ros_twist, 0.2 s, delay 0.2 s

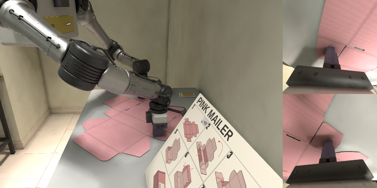R 525 -114 15, 0 0 -100, 30 -95 0, 0. L 382 233 15, 1 0 -100, -32 -95 0, 0. Base. Camera 616 -825 483, -20 90 -38, 98 22 0

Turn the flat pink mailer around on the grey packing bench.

right_twist: {linear: {x: 0.071, y: 0.144, z: 0.000}, angular: {x: 0.00, y: 0.00, z: 0.69}}
right_gripper: {position: 0.000}
left_twist: {linear: {x: -0.166, y: -0.045, z: 0.000}, angular: {x: 0.01, y: 0.01, z: 0.73}}
left_gripper: {position: 0.000}
cmd_vel: {linear: {x: 0.000, y: 0.000}, angular: {z: 0.00}}
